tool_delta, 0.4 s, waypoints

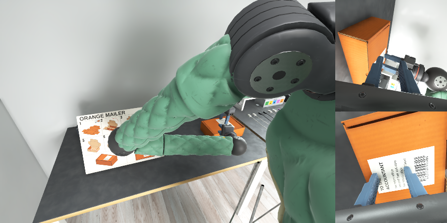R 393 613 911, -1 100 3, 33 3 -94, 48. L 311 558 738, -3 26 96, -1 -97 26, 30. Base. Camera 700, 0 51 86, 100 -1 0

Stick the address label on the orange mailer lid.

R501517503 L499500501500500500500 B500500500
